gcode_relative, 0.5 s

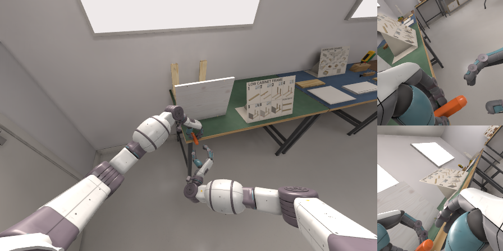R 614 -49 812, 95 31 -1, 31 -94 17, 47, tips 21 24 153, 33 92 155, 9 91 155. L 708 -15 827, -2 -1 -100, -32 95 -1, 19, tips 23 -40 152, 34 -81 154, 9 -80 154. Base. Head 2 46. Camera 128 3 1536, 69 3 -72, 4 -100 0

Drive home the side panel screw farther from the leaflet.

T1 G91 G1 X5.7 Y1.8 Z0.7 A0.0 B0.0 C0.0 S46.7
T2 G91 G1 X1.5 Y0.3 Z-0.7 A0.0 B0.2 C0.0 S4.3
